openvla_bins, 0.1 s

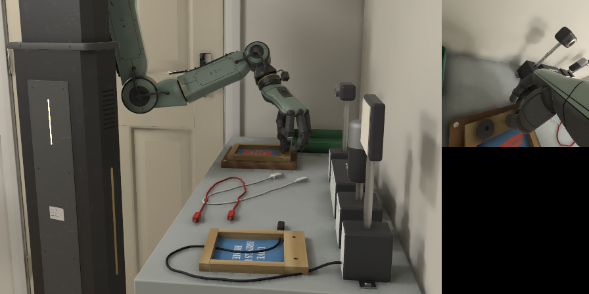R 192 -8 1498, 0 98 21, 60 17 -78, 30, tips 20 31 149, 31 80 150, 8 81 150, -14 48 80. Base. Camera 373, -1 -98 -22

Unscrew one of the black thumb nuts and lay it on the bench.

125 129 125 128 128 128 67 128 128 128 128 128 128 128 128 128 128 128 128 128 128 128
